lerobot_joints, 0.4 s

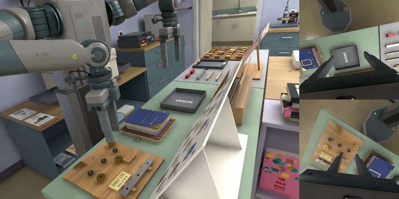R joints 82 61 -97 125 79 -81 41, 480 -311 86, 0 0 -100, -41 91 0, 50. L joints 115 37 -119 130 -83 68 -94, 459 166 191, 0 1 -100, 0 100 1, 121. Torso joints 784. Camera 891 -651 431, -53 73 -42, 83 54 -11
{"right_j1.pos": 82.3, "right_j2.pos": 60.6, "right_j3.pos": -96.6, "right_j4.pos": 124.5, "right_j5.pos": 79.0, "right_j6.pos": -81.1, "right_j7.pos": 41.0, "right_grip.pos": 39, "left_j1.pos": 114.8, "left_j2.pos": 37.1, "left_j3.pos": -119.0, "left_j4.pos": 129.8, "left_j5.pos": -82.7, "left_j6.pos": 67.8, "left_j7.pos": -93.9, "left_grip.pos": 95, "t1.pos": 784.3}

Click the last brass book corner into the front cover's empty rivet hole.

{"right_j1.pos": 79.1, "right_j2.pos": 77.7, "right_j3.pos": -96.2, "right_j4.pos": 129.6, "right_j5.pos": 77.0, "right_j6.pos": -78.5, "right_j7.pos": 48.1, "right_grip.pos": 39, "left_j1.pos": 114.8, "left_j2.pos": 37.1, "left_j3.pos": -119.0, "left_j4.pos": 129.7, "left_j5.pos": -82.7, "left_j6.pos": 67.8, "left_j7.pos": -93.9, "left_grip.pos": 95, "t1.pos": 784.3}
